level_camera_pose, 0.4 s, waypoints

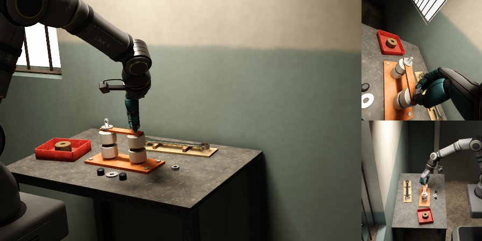R -140 411 1373, 0 100 -1, -12 1 99, 11, tips 13 27 104, 20 50 104, 6 51 106. Base. Camera 1319, -2 28 96, 100 6 0
R465603593500600499488501599011t500500500i500500500m500500500 B500500500

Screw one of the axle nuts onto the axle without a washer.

R465603593500600499555500584000t500511497i499497499m499492497
